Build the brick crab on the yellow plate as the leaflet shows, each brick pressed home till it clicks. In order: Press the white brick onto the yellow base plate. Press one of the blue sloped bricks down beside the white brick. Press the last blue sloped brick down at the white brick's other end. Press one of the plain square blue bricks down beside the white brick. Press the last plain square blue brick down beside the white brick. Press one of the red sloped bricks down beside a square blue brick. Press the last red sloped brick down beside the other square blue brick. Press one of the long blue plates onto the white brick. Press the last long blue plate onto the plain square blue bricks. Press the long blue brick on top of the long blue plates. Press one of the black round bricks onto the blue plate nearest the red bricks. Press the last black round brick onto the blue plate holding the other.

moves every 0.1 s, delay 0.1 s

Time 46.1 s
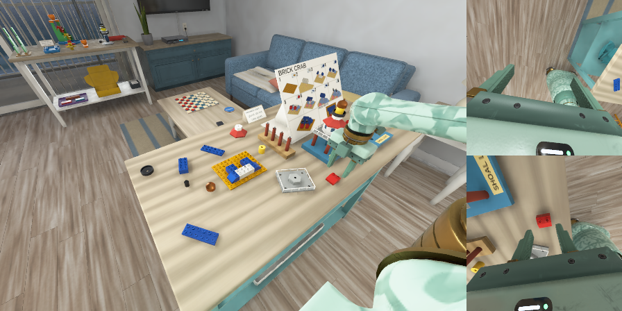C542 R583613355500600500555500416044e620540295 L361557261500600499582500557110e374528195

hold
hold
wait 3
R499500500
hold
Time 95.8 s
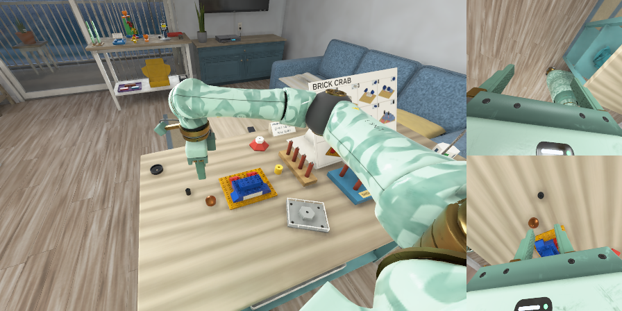C542 R473600341501600500488500599038e548548337 L361557261500600499582500557110e374527195

R464530498500508501500
R479530499500505501500
R493525500
R500514500501501501500
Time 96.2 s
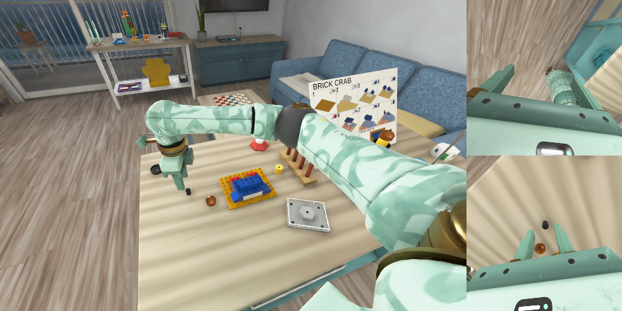C542 R460612340501600500497500600038e532554333 L361557261500600499582500557110e374527195

hold
hold
hold
R504507500
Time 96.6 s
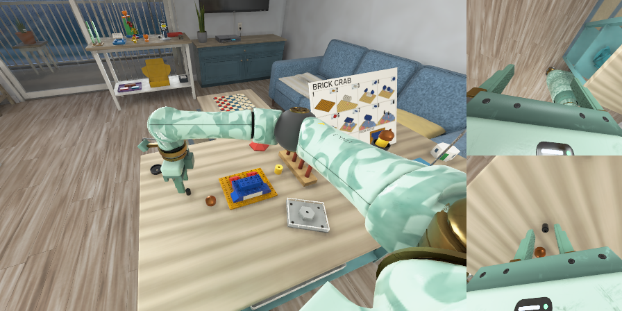C542 R460614340500600500498500600038e532556333 L361557261500600499582500557110e374527195

R506514500
R504517500
R502516500500500500462
R501511499
